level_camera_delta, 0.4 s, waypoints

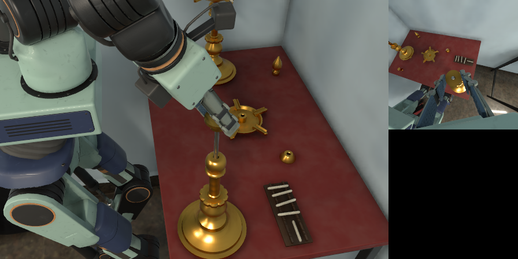R 32 402 428, 39 86 32, 64 0 -77, 42. Base. Camera 1466, 0 71 70, 100 0 0

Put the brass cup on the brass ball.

R500567500500500500486 B500500500
